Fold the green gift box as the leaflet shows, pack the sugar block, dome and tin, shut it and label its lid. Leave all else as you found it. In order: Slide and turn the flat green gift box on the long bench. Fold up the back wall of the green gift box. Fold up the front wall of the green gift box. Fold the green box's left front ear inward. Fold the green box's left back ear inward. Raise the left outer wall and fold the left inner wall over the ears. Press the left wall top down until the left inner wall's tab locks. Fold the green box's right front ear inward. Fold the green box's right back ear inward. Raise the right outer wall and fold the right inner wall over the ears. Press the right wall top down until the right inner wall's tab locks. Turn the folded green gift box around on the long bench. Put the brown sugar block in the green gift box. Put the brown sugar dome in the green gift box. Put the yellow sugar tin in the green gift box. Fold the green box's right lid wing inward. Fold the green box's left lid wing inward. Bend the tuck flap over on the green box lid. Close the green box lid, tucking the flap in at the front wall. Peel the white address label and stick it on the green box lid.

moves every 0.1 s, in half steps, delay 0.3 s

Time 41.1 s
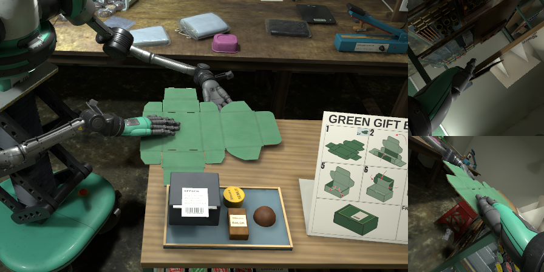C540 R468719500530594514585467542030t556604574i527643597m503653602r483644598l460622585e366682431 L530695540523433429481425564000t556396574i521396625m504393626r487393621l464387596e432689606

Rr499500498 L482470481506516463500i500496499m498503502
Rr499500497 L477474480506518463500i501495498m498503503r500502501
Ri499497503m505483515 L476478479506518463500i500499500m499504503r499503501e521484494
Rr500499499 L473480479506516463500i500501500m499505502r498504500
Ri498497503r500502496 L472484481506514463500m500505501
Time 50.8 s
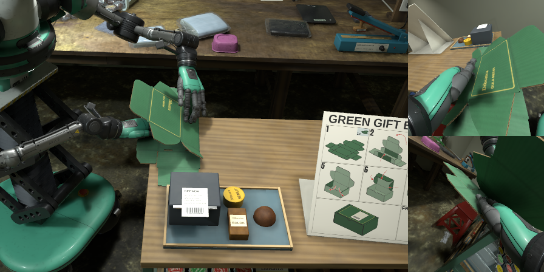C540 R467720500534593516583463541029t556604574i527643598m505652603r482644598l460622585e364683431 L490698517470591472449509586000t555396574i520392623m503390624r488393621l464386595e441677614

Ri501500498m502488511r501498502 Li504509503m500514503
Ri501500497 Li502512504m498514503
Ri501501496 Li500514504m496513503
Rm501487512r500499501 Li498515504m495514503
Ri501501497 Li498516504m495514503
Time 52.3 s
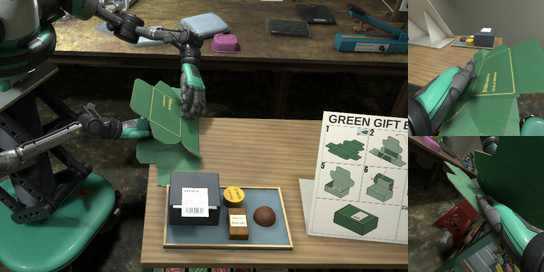C540 R467721500534593516583463542031t556604574i527644595m505654601r483645597l460622585e364683431 L489694518455582464444505582000t555396574i526403627m507400626r488393621l464386595e441678614

Rr500496504 L524488515482482545500i498495498m492484497l500498498
Rr500497504 L525490517483480547500m491484496
L528492516483482547500m493489497
L528494516483482547500i501496499m501502501
L531494516483484547500m505508502
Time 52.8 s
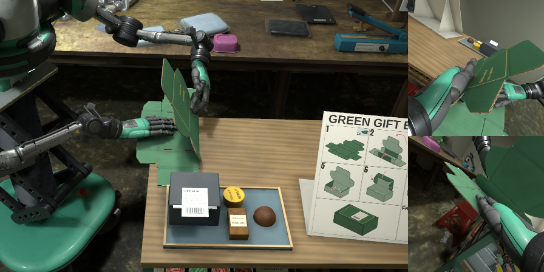C540 R467720500534593516583463542030t556604574i527644597m505653602r482644598l460622585e364683431 L493688521434551445433494574000t556396574i520396625m502390624r488393621l465388597e440680612

L532496518483484547500i500498499m506509502
Rm500487513r500498502 L531498516483486547500m503505501
Ri500498502 L531502516485486548500
L535500515484486549500i500501501
Rm500487512 L534500513483488547500
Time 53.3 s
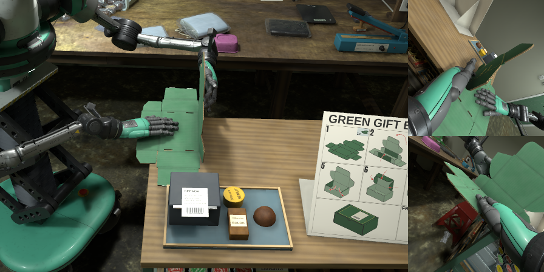C540 R467720500534593516583463542030t556604574i527644597m505653602r482645598l460622585e364683431 L500685525430512430429475566000t555396574i521394624m503392625r488393621l465387596e440682609

L523502510489494531500
Li500499500
Li500499500
hold
Ri500498503
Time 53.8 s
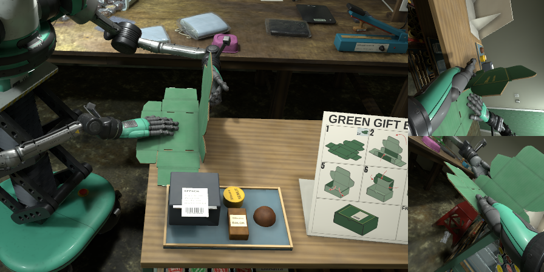C540 R467720500534593516583463542030t556604574i527644596m504653602r482645598l460622585e364683431 L507683528438480424435458564000t555396574i521395624m504393625r488393621l464387596e440684606

L503502500
hold
Ri500499501
Ri500498502m501487512 L504504498
hold
Ri500498502
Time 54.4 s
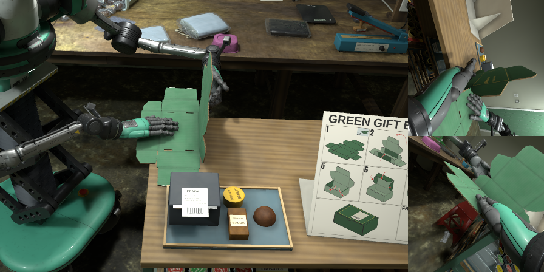C540 R467720500534593516583463542030t556604574i527644597m504653602r482645597l460622585e364683431 L507683528438480424435458564000t555396574i521394624m504393625r488393621l464387596e440684606

R501522498m501487513
R502522501i500497503 L495502493502502491500
R502522504 L480502477507510477500
R502522507 L471504469512514468500
R502522507495500515500 L473504476513514464500
R502522507 L478504486512512462500e504490514
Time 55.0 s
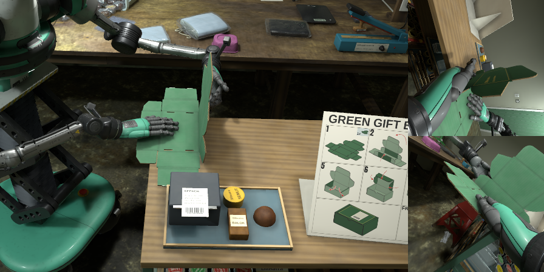C540 R467720500534593516583463542030t556604574i527644596m504653602r482645597l460622585e364683431 L506683527437482424435460564000t555396574i521394624m504393625r488393621l464387596e440684605

L478504489512512462500r500500501
Ri501497503 L478504489512512462500m500501501
L479506487510512464500r499501501
Ri502497503 L482508487512512465500m500502501r499502501
Ri502497504m503487512r502498502 L482508487512512465500r500502500
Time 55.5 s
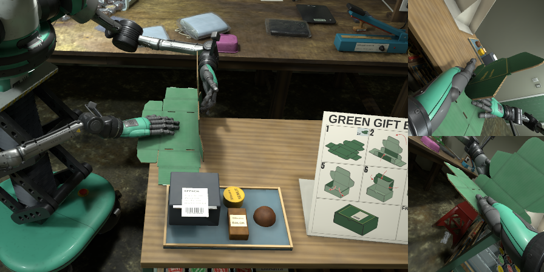C540 R468720501534593516583463541030t556604574i526643597m503653602r481645597l460622585e364683432 L499685522428512432431474568000t555396574i521394624m504393625r488393621l464387596e441682607

L481508489512514465500r500502499
Ri502497503 L481510489512516465500m500501499r501500498
L484512488513516466500m500500499l500499499
L485512490513516466500m500499499r501498500
L485514490513516466500m501498499
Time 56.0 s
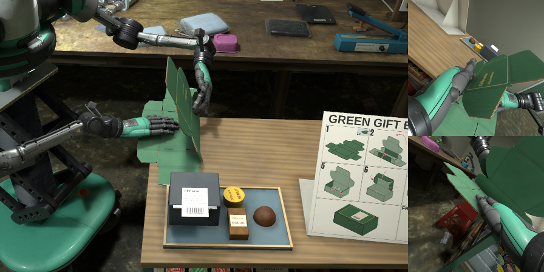C540 R468720501534593516583463541030t556604574i526643597m504653602r482645597l460622585e364684432 L493688519430542442433489574000t555396574i521394624m504394626r487394622l464387596e441681609

Ri502497504 L485516490513514466500m501498500r500500501
L484518488515512468500m501500501
Rm503487512r502498503 L484518488516512466500m500502503
L488522490516512469500m499505504
L489532491514512475500m499508504r499500500
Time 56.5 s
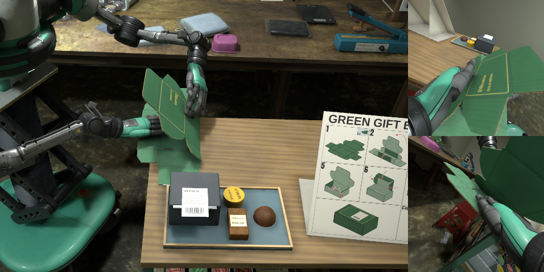C540 R468720501534593516583463540030t556604574i527643597m504653602r482645597l460622585e364684432 L489692517441569458442500581000t555396574i521394624m504392624r488393621l465388596e442679611

Rm503487513 L492542491514512481500m499511503
Ri502497503r501499501 L489550491517512483500m499514502
L488552492518512489500i499501500m497514502
Rm504488512 L488548495i499503501m497515502
Rr501498502 Li499507502m497516502
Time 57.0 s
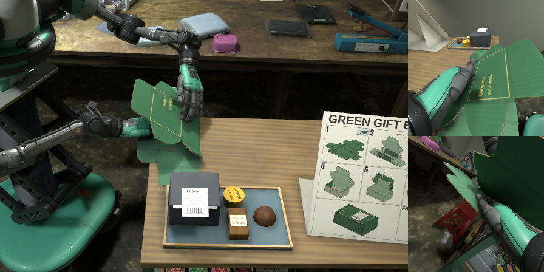C540 R468720501534593516584463540030t556604574i527643597m504653602r482645598l460622585e364683432 L488695516461587470449507586000t555396574i521394624m505390626r487393622l465387596e442677612

Lm497516502
Li500507502m497516502
L489544498i501507503m497515502
Li502507503m498513503
Rr501497503 Li503507503m498512503
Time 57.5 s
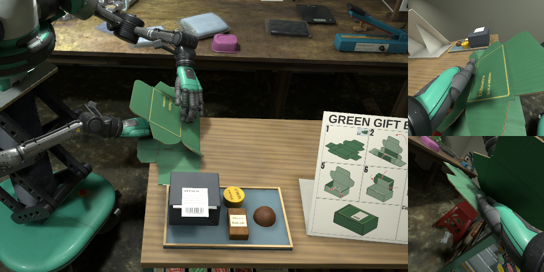C540 R467720501534593516584463540030t556604574i527644596m504654602r482645597l460622585e364684432 L488696515470591471452512587000t555396574i520394624m504392624r487393622l465387596e442678613

Rm505487513 Li504508503m499510503
Lm499510504
Rm505487512 Lm500510504
Rr501497503 Lm500511503
Rm505488511 Li500508502m501513503
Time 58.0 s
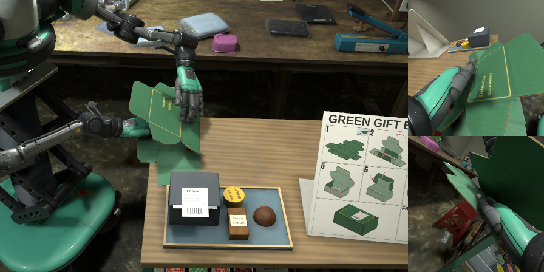C540 R467720501534593516584463540030t556604574i527644597m504654602r483645597l460622585e364684432 L488696515470591471452512587000t555396574i522394624m503392624r487393622l465387596e442678613

Rm505487512r501497504 Li498508502m501515502
Rr501498503 Li496507502m501516502
Rr501497504 Li495505501m502516502
Ri501497503 Li495501500
Li495498499m504516501
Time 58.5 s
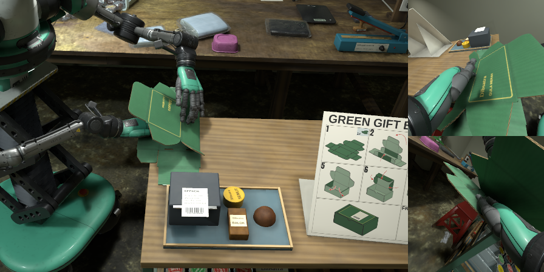C540 R468720501534593516584463540030t556604574i527643597m504653602r483645597l460622585e364684432 L489696515470591471452512587000t555396574i522395625m503392625r487393622l465387596e442678613

Li496495498m505516502
Rm505488512 Li497496498m506516502
Rr500497503 Li501500500m505513503
L484538497i505503502m503511504
Ri501497504 Li507505502m502509504
Li507509503m500506505
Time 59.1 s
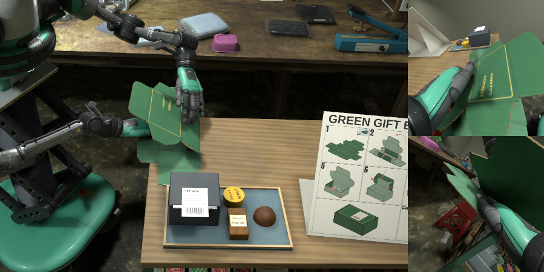C540 R468720501534593516584463540030t556604574i527643597m504653602r483645598l460622585e364684432 L489697515470591472451511587000t555396574i518391623m505391623r487393622l465387596e442678613

Li506513504m497506505
Ri501497503 Li506509503m494509504
Ri501498502 Li505507503m492514503
Li504507503
Ri501497503 Li504507503
Rr500498503 Li504509503m496514504
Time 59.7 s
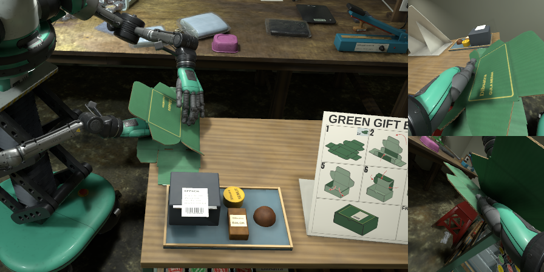C540 R468720501534593516584463540030t556604574i527643597m504653602r482645598l460622585e364684432 L489698515470591472451510586000t555396574i522390622m506385624r487393622l465387596e442678613

Rm505488511 Li504509504m496514504
Li505508503m495514503
Rr500496504 Li506507503m495514503
Rr500495504 Li507507503
Rr500496503 Lm496514503
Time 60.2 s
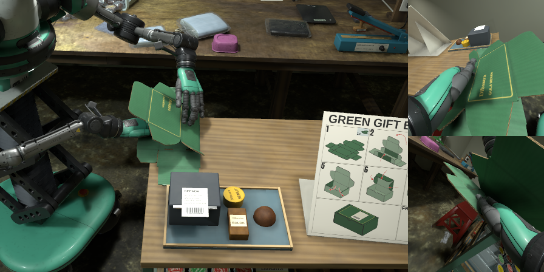C540 R468720501534593516584463540030t556604574i527643597m504653602r482645598l460622585e364684432 L489697515469591472451510587000t555396574i521389622m501386624r487393622l465387596e442678613

Rr500498502 Li508510504m496514503r501500500
Rr500497503 Lm496514503
Lm496514503
Ri500498503r500497503 Lm495514503
Li506510504
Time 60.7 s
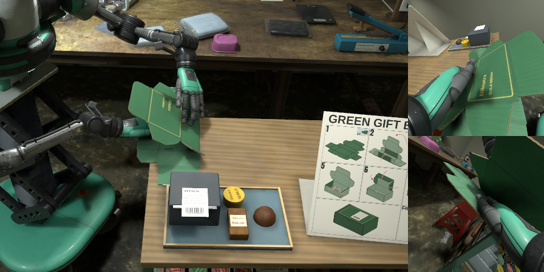C540 R468720501534593516584463540030t556604574i527643597m504653602r482645597l460622585e364684432 L489698515469591472451510587000t555396574i521389622m497386624r487393622l465387596e442678613

Rr501497504 Li505511504r501499500
Ri501499502 Lm495514503
Li504512504
Ri501497503r500498503 Lm495514503
Rm505488512 Li504511504
Ri501498502r500498502 Li504508503
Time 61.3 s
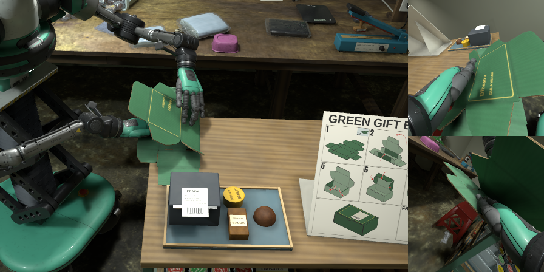C540 R468720501534593516584463540030t556604574i527644597m504653602r483645597l460622585e364684432 L489698515469591472451510587000t555396574i522389622m495387625r486394622l465387596e442678613

Rm505489511 Li505507503m495515503
Ri501499501m505489511 Li505508503
hold
Ri501499500 L486528498511506515500
Ri501499500 L489514501506502524500i506507503
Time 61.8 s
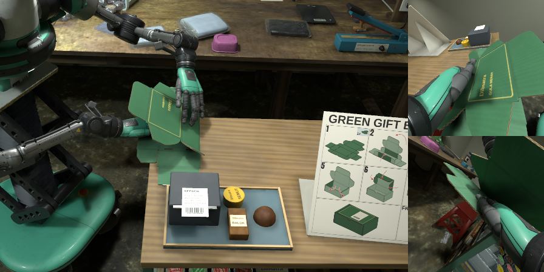C540 R468720501534593516584463540029t556604574i527643598m504653602r482645598l460622585e364684432 L489698515469591472451510587000t555396574i521389622m494387625r485394622l465387596e442678613

Ri501499499m505489511 L490502505501498533500m496515503
Ri501500498 L492492506498496533500i506508503
Ri500501497 L499486510493494536500i502509503r505500499
Ri500501496m504489511 L509482514487492542500i497508503r509499499
Ri500502496 L518484516483490547500i492506502r506498499
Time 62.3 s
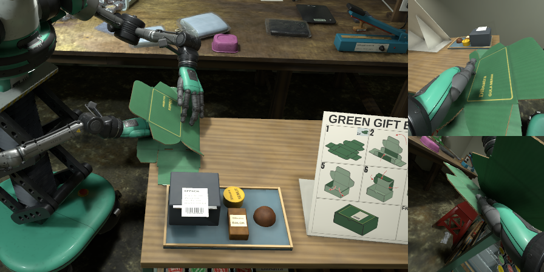C540 R468720501534593516583463540030t556604574i528643597m505654602r483645597l460622585e364684432 L488696515460586469448507585000t555396574i525390623m492386624r483393622l465387596e442678612

R500522503i500502495m504489511 L524484515482486548500i494500500r504496499
Ri499500500m504489511r499497503 L525486514482482548500i498496499r503495499
Ri499498503 L527488515483480547500
Rr499496504 L525492517485480548500i501496499
Ri500499502r499496505 L527494518485482548500
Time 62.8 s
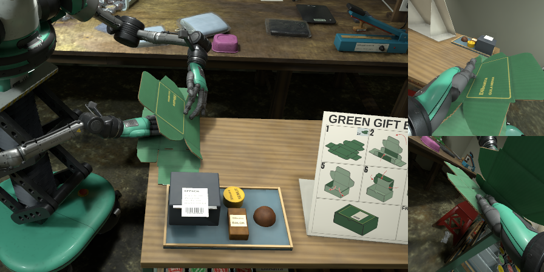C540 R468721501533593516584463541032t556604574i527646592m505655601r483646596l460622585e364684432 L490690518437562453439498579000t556396574i520399626m494392626r485399623l465387596e442679610

Ri500499502m503488512r499496505 L528496516485484548500
Rm503487512 L531496516485484548500
Ri500498503r499495505 L531498516485484548500l499498498
Rm503487513 L532498515485486548500
Ri500498503m503487513 L532500515485488548500
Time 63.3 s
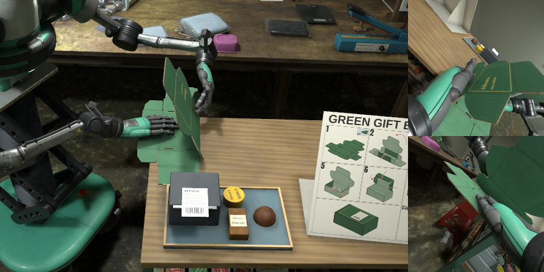C540 R468721501533593516584463541031t556604574i527645595m505655601r483646596l460622585e365684432 L496686521427524436431481570000t556396574i521394624m494392626r485399623l465388597e441682608

L535500515486488549500
Ri500499502 L529500512489490540500
Rr500495505
Ri500497503m504486513
Rr500495506
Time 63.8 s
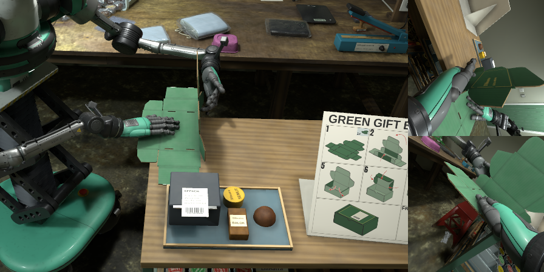C540 R468720501533593516583463541031t556604574i527645596m504654601r482645597l460622585e365683432 L505683525434484427436460566000t556396574i521394624m494393627r484399624l465388597e441683604

Ri500497503r500495506 L503504500
Ri501499501
Rm503487513r500496504
Ri501499500 L507500525500498500500
Ri500499500m503488512 L516498570e501484533
Ri500499499r499497504 L521496603500498500500m496508501
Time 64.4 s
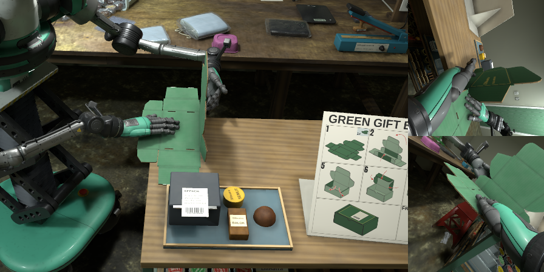C540 R468720502534593516583463541029t556604574i527643598m504653602r482644598l460622585e365683432 L506683525436480426437458566000t556396574i521394624m494393627r484399624l465388597e441684604

Ri500499499r499497503 L519492606499498502500
R500518500i501500498 L508492592501502493500
R503506503i501501497r500497503 L500492579507508477500
R506496502i501502496m504488511 L491490569512516462500
R507488504i501503495r500498502 L480488562515520452500
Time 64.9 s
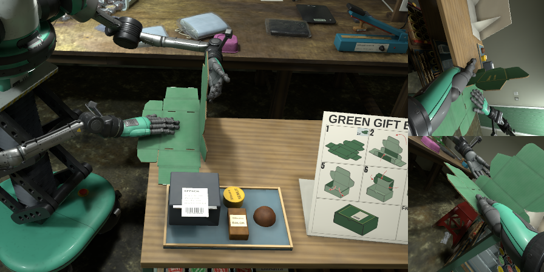C540 R468720502534593516583463541029t556604574i526643598m504653603r482644598l460622585e365683432 L509682542437480425436459565000t556396574i521394624m494393627r484399624l465388597e440680611

R507476504i500502497m503490509 L470486553517522446500
R505464504r500502498 L461482545517522446500
R491456492499496504500m501494505r500503497 L461482527516524445500
R469458468503492500500m499504496r500503497 L466482502517524443500
R453472457505488497500m497509492 L469482484519524442500e493480526
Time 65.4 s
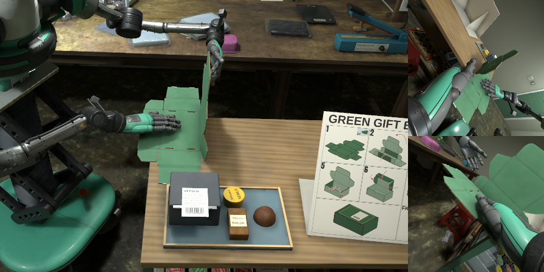C540 R469717502530594515585467541026t556604574i527643598m506646609r482641601l460622585e368682432 L504680561426511433433474570000t556396574i521394624m494393627r484399624l465388597e440674620

R448490465508486491500m497510491 L470482477520524440500
R451506484512484486500m498507493 L470482477517524441500
R456516493516482482500 L470484479517524441500
R457520497517482480500 L469486481519524442500
R457520500518480479500 L467484480519524442500
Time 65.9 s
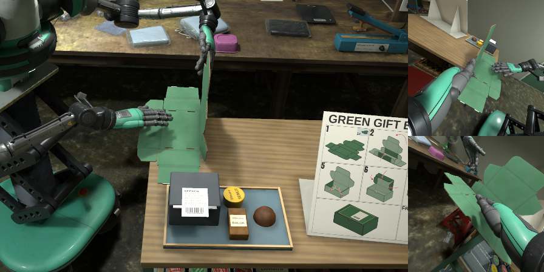C540 R461709496531593520581463547027t556604574i527642599m505650606r482645598l460622585e360674423 L496678562433559455441494581000t556396574i521394624m494393627r484399624l464388597e437669628

R460522500517484480500 L467486480519524442500
R461522493514490483500e520422467 L467488480517524441500
R454530498512492486500 L475490483512520455500
R446544501508494491500 L485494493506510478500
R455546503505498497500
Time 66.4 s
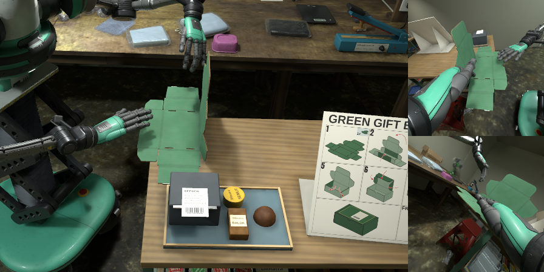C540 R450713496542582539564443552029t556604574i527642599m504653602r482645598l460622585e352662415 L489675558467592479461506592000t556396574i521394624m494393627r484399624l464387596e434665634

R476526503
hold
L500500500500500500500
L500500500
Lt502502501m498508501r502496499
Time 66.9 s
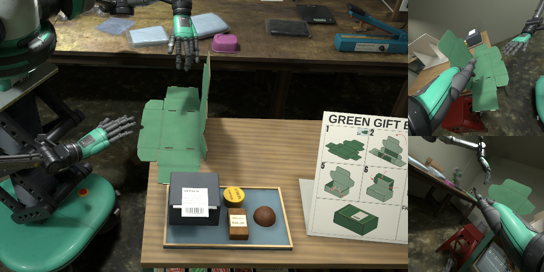C540 R440721495547576545558435549029t556604574i527642599m504653602r482645598l460622585e351657413 L486674556486598487470508595000t556396574i521394624m494393627r484399624l464387596e432664636

Lt519519512i501500500m499507501r502502499l500499499
Lt522548530i502500500m504504500r503531494l502521510
Lt500575543i502500500m507500499r505556469l508556505
Lt457588538i502500500m509497498r504550450l513570476
Lt446569520r503525455l510548456
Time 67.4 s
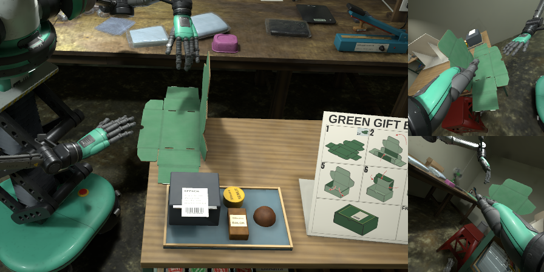C540 R440721496546576545558435550029t556604574i527642599m504653602r482645598l460622585e351657413 L486674556486598487470508595000t567407582i521394624m494396627r485404623l464388597e432664636

Lt458535504m505498499
Lt483518497m503499500l503500483
Lt490508497r500499495l501499494
Lt494505498
hold
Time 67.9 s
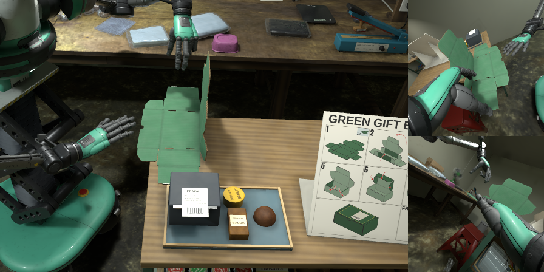C540 R440721496546576545558435550029t556604574i527642599m504653602r482645598l460622585e351657413 L486674556486598487470508595096t522505625i524394624m505394625r490461570l478462564e432664636

hold
hold
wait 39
R503506500500500497500 L500508455505506485500t500491502i500507501m500503500
R507512501501500493500 L500516412508512473500t500485502i500513501m500509500
R510518501502500491500 L500518394510514464500t500484501i500514501m500512500
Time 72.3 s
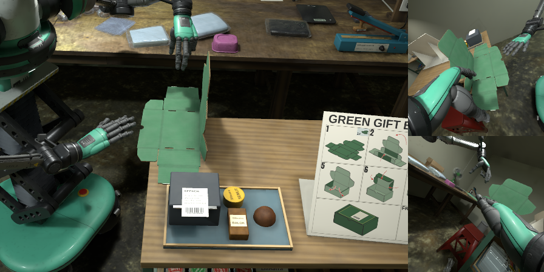C540 R440721496546576545558435550029t556604574i527642599m504653602r482645598l460622585e351657413 L486674556486598487470508595096t515512623i524394624m506394625r490460566l479461560e432664636

R508516499502502491500 L502520401510514464500t500488500i500512500m500512500
R504510501 L502522409510514464500t500490500i500512500m500512500
L503524420509514463500t500493500i500510500m500512500
L502526430509516463500t500494500i500505500m500511500
L504528440509514465500i500503500m500505500
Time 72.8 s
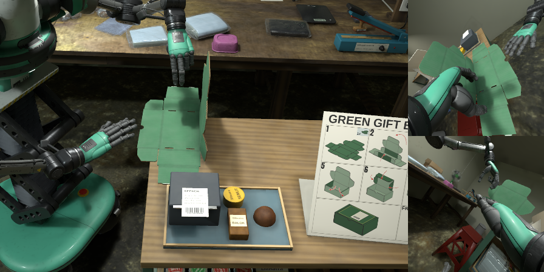C540 R442724496551573546554431548029t556604574i527642599m504653602r482645598l460622585e353660414 L488679535509599495482506598069t515493624i524412625m506408625r490460566l479461560e440666627

L508530451505510476500t500499500m500501500
L513532461503506487500t500490499i500506499m500504499r500500498l500500498
L518536468t500499500i500501500m500502500r500500499l500500499
L519536472500502503500i500499500r500500501
L520536477499500504500r500500501l500500501
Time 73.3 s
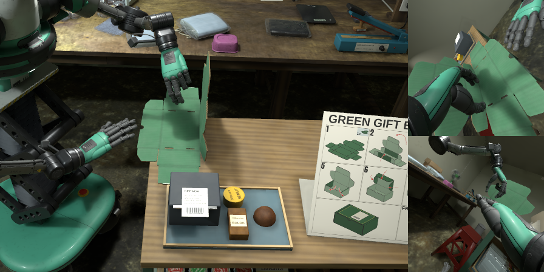C540 R442724496551573546554431548029t556604574i527642599m504653602r482645598l460622585e353661414 L490686519535594500494502600052t515486625i524421625m506419625r490460566l479461560e445671616

L517534483499500504500
L514532491
L510528498
L507524501
L507520501
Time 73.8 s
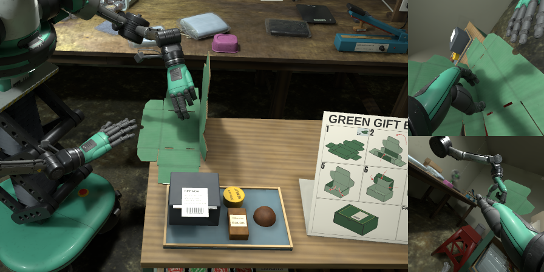C540 R442724496551573546554431548029t556604574i527642599m504653602r482645598l460622585e353661414 L495695513533594500495501600049t515485625i524421625m506421625r490460566l478461560e446675609

L506520500
L503522500
L502522501
L500528503502500501500
L502528504i501498501
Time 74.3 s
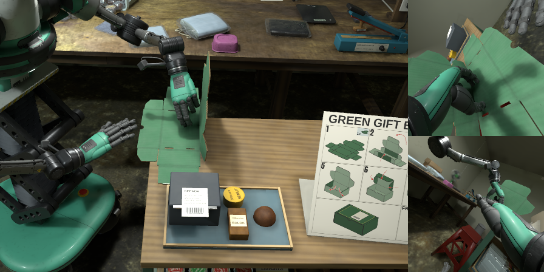C540 R442724496551573546554431548029t556604574i527642599m504653602r482645598l460622585e353661414 L497701513533594500495502600049t515485625i524422625m506421625r490460566l478461560e445677609

hold
Li502497501
hold
Li503496501
Lt502500500
R507500498 Li503495502
Li503495502
Li503495502
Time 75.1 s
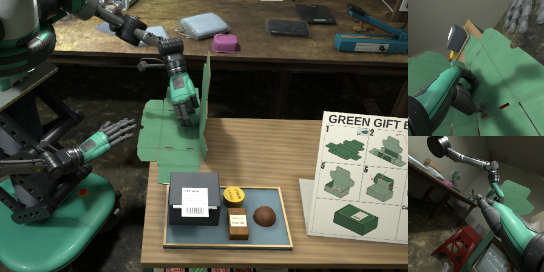C540 R442724496551573546554431549029t556604574i527642599m504653602r482645598l460622585e353661414 L497701513533594498495504600049t514486624i522423625m506421625r490460566l478461560e444677609

Li504494501
R504500498 Lt501501500
Li504493501
hold
Re492508503
Re483516507 Li503492501
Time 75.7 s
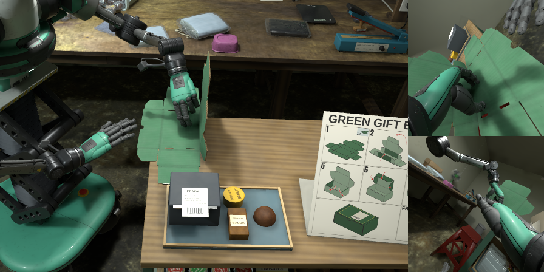C540 R442724496551573546554431549029t556604574i527642599m504653602r482645598l460622585e353661414 L497701513533594497495505600049t516485624i524422626m506421625r490460566l478461560e444677610

Re481518507
R499512502e477526512
R491536508499506502500 L502532501t500501500i503492500
R487548512497510503500 Li503491500
R490540515496512505500 L502534501t500501501
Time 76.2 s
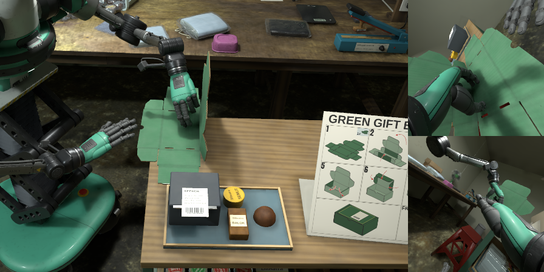C540 R442724496551573546554431549029t556604574i527642599m504653602r482645598l460622585e351663415 L497701513533594497495505600049t516485624i524422626m506421625r490460566l478461560e444677610

R498524514497510503500 L502534501
R507510517499506502500 Li503491501
R518504516499506502500 Lt500502500i503490501
R527502518 Lt500502500i504490501
R533502520502504501500
